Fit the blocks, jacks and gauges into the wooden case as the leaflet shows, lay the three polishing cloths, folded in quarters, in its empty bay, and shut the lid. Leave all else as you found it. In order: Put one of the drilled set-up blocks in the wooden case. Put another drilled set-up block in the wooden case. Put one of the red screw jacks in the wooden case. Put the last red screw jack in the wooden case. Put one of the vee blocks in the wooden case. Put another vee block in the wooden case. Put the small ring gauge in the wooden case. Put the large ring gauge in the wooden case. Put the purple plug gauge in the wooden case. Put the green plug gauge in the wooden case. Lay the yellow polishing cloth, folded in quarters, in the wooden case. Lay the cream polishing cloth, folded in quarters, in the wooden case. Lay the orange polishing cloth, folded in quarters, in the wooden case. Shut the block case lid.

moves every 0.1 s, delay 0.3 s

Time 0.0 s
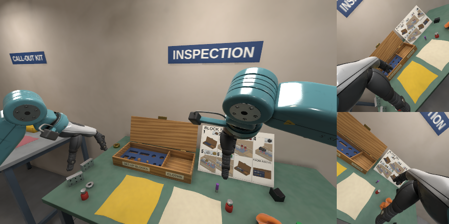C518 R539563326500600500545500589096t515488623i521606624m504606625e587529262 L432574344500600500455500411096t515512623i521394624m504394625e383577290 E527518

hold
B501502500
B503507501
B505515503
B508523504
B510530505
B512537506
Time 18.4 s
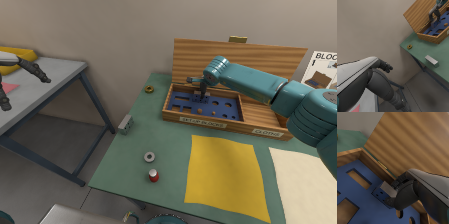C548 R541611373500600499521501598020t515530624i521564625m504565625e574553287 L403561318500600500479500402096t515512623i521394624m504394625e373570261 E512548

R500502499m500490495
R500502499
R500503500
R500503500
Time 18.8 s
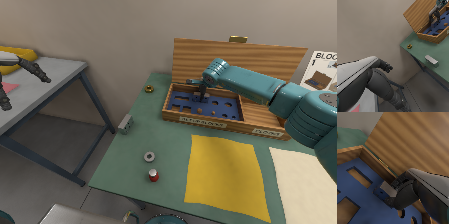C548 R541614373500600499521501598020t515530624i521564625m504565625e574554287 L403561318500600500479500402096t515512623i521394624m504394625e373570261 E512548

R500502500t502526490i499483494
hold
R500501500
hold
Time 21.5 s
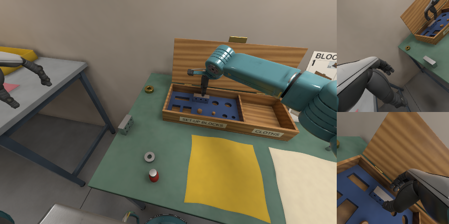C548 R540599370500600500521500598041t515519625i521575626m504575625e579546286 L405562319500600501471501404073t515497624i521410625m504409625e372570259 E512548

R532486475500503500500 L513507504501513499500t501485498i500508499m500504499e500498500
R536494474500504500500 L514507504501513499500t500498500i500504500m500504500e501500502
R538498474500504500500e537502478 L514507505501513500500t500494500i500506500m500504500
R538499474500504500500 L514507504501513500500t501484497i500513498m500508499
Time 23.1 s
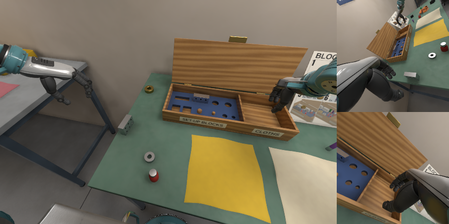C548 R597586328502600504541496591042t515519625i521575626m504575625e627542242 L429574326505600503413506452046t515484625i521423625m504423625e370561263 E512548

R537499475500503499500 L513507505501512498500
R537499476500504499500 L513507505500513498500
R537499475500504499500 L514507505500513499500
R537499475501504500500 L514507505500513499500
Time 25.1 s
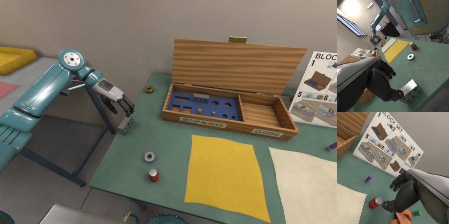C548 R665600283505600507561491579042t515519625i521575626m504575625e629543191 L453603334512599497405512529046t515484625i521423625m504423625e393578287 E512548

hold
L500500500
hold
hold
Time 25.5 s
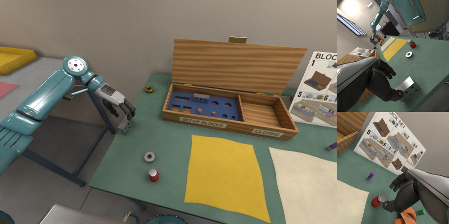C548 R665603283505600507561491579042t515519625i521575626m504575625e630543191 L453605334512599497405512529046t515484625i521423625m504423625e393579287 E512548

L500502500
L500505500
L500509500
L500512500
L500516500
L500518500
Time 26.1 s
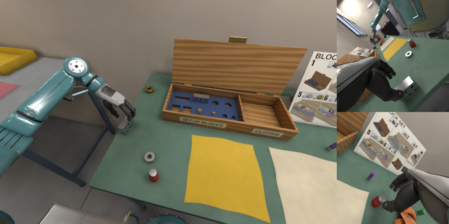C548 R665603283505600507561491579042t515519625i521575626m504575625e630543191 L453607334512599497405512529046t515484625i521423625m504423625e393580286 E512548

L500516500
L500512500
L500508499
L500505500
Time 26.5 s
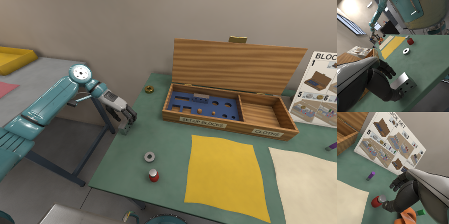C548 R665603283505600507561491579042t515519625i521575626m504575625e630543191 L453614334512599497405512529046t515484625i521423625m504423625e394582285 E512548

hold
L500501500
hold
hold
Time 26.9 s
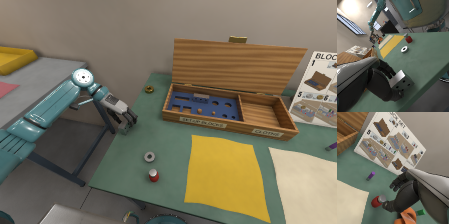C548 R665603283505600507561491579042t515519625i521575626m504575625e630543191 L453617334512599497405512529046t515484625i521423625m504423625e394583284 E512548

Lt500496500i500502501m500503500
L500500500499500500500t500490500i500508501m500509500
Lt500487500i500512500m500512500
Lt500488500i500513500m500512500
Lt501492498i500507498m500503499
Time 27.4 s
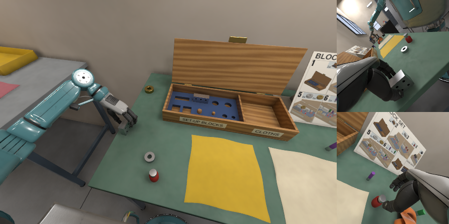C548 R665603283505600507561491579042t515519625i521575626m504575625e630543191 L453617334512599496405512528039t515480625i521425626m504426626e394583284 E512548

Lt502481494i499512496m500504498
Lt503470488i499517493m500508496
Lt503469487i499519493m500509496
Lt504469487i499520492m500510496
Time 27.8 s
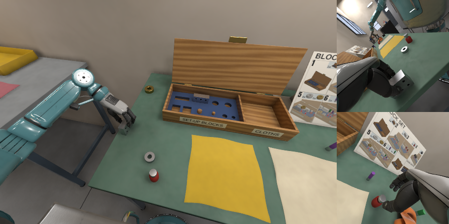C548 R665603283505600507561491579042t515519625i521575626m504575625e630543191 L453617334512599496405512528022t515472624i521436625m504434625e394583284 E512548

Lt504467486i499523491m501512496
hold
Lt504468487
Lt503470487i501521492m500510495
Lt503472489i501519493m500510496
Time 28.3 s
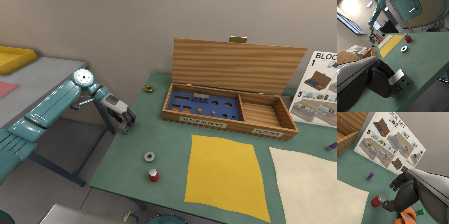C548 R665603283505600507561491579042t515519625i521575626m504575625e630543191 L453617334512599496405512529020t515470624i519436625m504435625e394583284 E512548

Lt503473490i501518494m500509497
Lt502474490
L500499500t502475491i499517494m500508497
Lt502476491
Lt502477492i499516495
Lt501478492
hold
L500499500i500515495m501507497
L500498500
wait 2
L500494500
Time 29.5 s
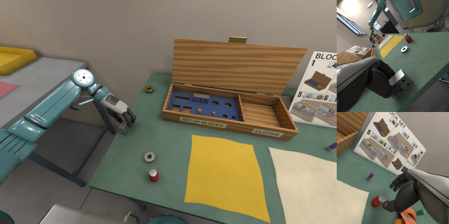C548 R665603283505600507561491579042t515519625i521575626m504575625e630543191 L453617334512599496405512528020t515470624i522436625m504435625e394583284 E512548

L500488500
L500479500
L500471499
L501462500t502478492i498516494m500509496
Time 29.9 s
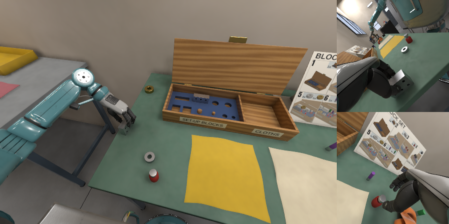C548 R665603283505600507561491579042t515519625i521575626m504575625e630543191 L453615334512599496405512528020t515470624i522436625m505435625e394583285 E512548

L502457501500499500500
L507459505500495500500
L513465508500491500500t503475491i500516494
L518476511500487500500t503474491i500517494
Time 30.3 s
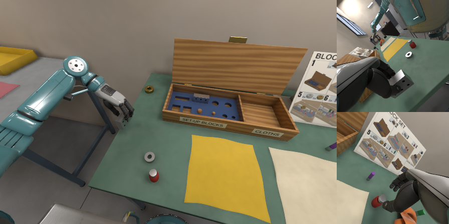C548 R665603283505600507561491579042t515519625i521575626m504575625e630543191 L453601334512599496405512528020t515471624i521436625m505435625e394578288 E512548

L521487513500485499500t503473490
L522495514501484499500
L522497514501484500500t503474490
L522497514500484500500
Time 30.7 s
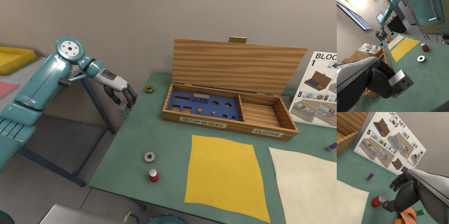C548 R665603283505600507561491579042t515519625i521575626m504575625e630543191 L460591339512599498401512511020t515471624i521436625m505435625e397576292 E512548

L522497514500484500500
L522497514501484499500
L522497514501484499500
L522497514501484500500
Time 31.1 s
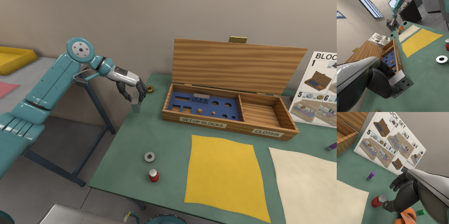C548 R665603283505600507561491579042t515519625i521575626m504575625e630543191 L470591345512599501401512488020t515471624i521436625m505435625e401577294 E512548

L522497514501484500500
L522496514501484500500
L522497513500484500500
L522496514500483500500
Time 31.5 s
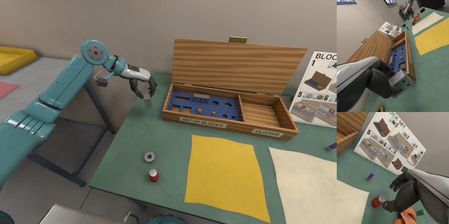C548 R665603283505600507561491579042t515519625i521575626m504575625e630543191 L479591351511599504407512465020t515471624i521436625m505435625e406578297 E512548

L522497514501483500500
L522497514501484499500
L522497514501484499500
L522497514501484500500
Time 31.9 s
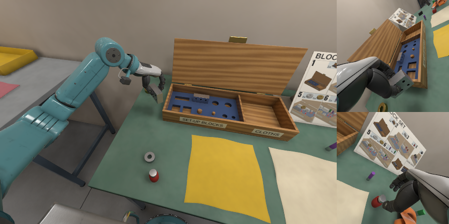C548 R665603283505600507561491579042t515519625i521575626m504575625e630543191 L488590358510599507419512443020t515471624i521436625m505435625e414578301 E512548

L522496513501484500500
L522497513500484500500
L522496514500484500500
L522497514500484500500
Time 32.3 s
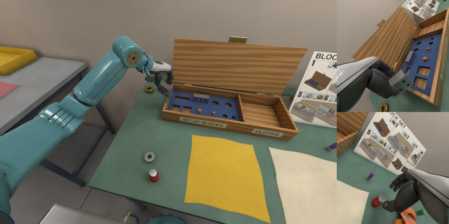C548 R665603283505600507561491579042t515519625i521575626m504575625e630543191 L498590364509599509434513426020t515471624i521436625m505435625e425578304 E512548

L522497514501484500500
L522497514501484501500
L522497514501484500500
L522503513500485500500
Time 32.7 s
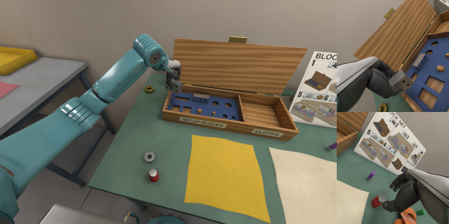C548 R665603283505600507561491579042t515519625i521575626m504575625e630543191 L507590370506599511454512412020t515471624i521436625m505435625e437576307 E512548

L520511512500486500500
L513523508501491500500t504474491
L505532503501496500500
L500533500
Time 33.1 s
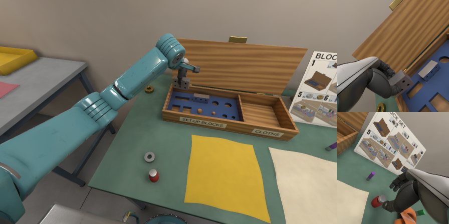C548 R665603283505600507561491579042t515519625i521575626m504575625e630543191 L516592376503599511474512404020t515471624i521436625m505435625e451572308 E512548

L500525500e498509496
L500516499e498505498
L499509499t503475491i499516494e499503499
L499503499e500502499
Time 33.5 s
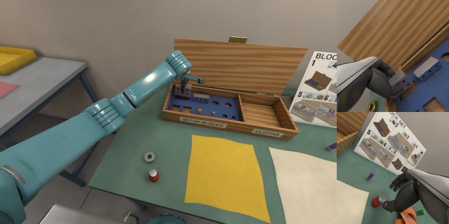C548 R665603283505600507561491579042t515519625i521575626m504575625e630543191 L518605377503599512478513403020t515471624i521436625m505435625e453577305 E512548

hold
Lt503476491m500507497
hold
hold
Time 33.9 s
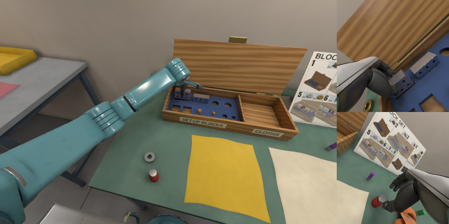C548 R665603283505600507561491579042t515519625i521575626m504575625e630543191 L517609377503599512478513403020t515471624i521436625m505435625e452578305 E512548

L500498500500499500500
L500499501499499500500
L501500502498499501500
L501501502498499501500
L500502502499499500500
L499502501
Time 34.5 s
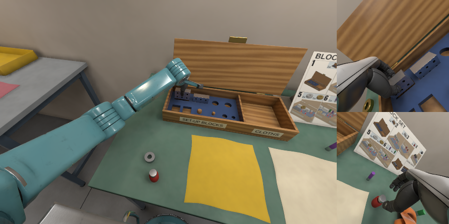C548 R665603283505600507561491579042t515519625i521575626m504575625e630543191 L518609377502599511479511403020t515471624i521436625m504435625e454578305 E512548

L500503500
L500503499
L500503499
L500503500
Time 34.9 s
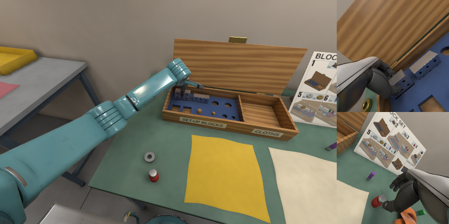C548 R665603283505600507561491579042t515519625i521575626m504575625e630543191 L518611378502600510480510403020t515471624i521436625m504435625e454578305 E512548

L500502500
L500502499
L500503499
L500503500
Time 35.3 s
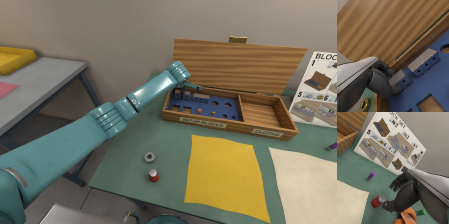C548 R665603283505600507561491579042t515519625i521575626m504575625e630543191 L518613378502599510480510403020t515471624i521436625m504436625e454579304 E512548

L500501500
L500500499
Lt503475491m500508497
hold
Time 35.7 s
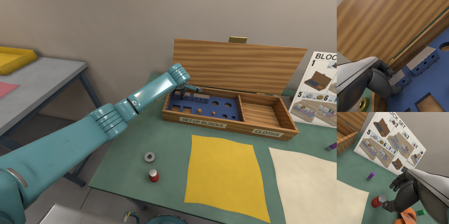C548 R665603283505600507561491579042t515519625i521575626m504575625e630543191 L517615378502599510480510403020t515471624i521436625m504435625e454579304 E512548

hold
L500502499t501487497i500508498m500504499
Lt500501500i500501500m501500500
L500501498i500499500m500499500
Lt500501500i500499500m500499500
L500499499t500502500i500499500m500498500
L500495499t500503500i500498500m500498500
L500489499t500505500i500496500m500496500
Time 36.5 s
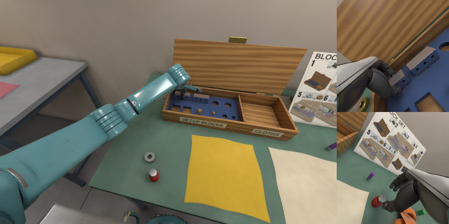C548 R665603283505600507561491579042t515519625i521575626m504575625e630543191 L517615378502599510480510403024t515472624i521434625m505434625e454580304 E512548

L500484500i500496500m500496500
L500481501t500502500m500498500
L500480500i500500499m500501500
L500486500i500501500m500501500
